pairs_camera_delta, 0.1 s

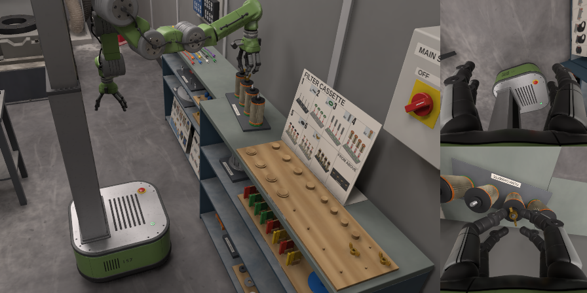R 121 -333 1687, -3 82 57, -51 -50 70, 19, tips 19 -18 146, 18 17 147, -18 19 147, -18 -17 147. L -579 -210 2063, -3 82 57, 100 2 1, 126, tips 18 74 147, 18 -74 147, -18 -74 147, -18 74 147. Base. Camera 1622, 3 -82 -57

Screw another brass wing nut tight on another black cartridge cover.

R: position x=+0 y=+4 z=+2 rotation rx=+0.2 ry=-6.0 rz=-4.0 grip=-7 thumb thumb_x=+0 thumb_y=+4 thumb_z=+0 index index_x=+0 index_y=-5 index_z=-1 middle middle_x=+0 middle_y=-5 middle_z=-1 ring ring_x=+0 ring_y=+5 ring_z=-1 | L: position x=+0 y=+0 z=+0 | base forward=+0 left=+0 turn_left=+0.0
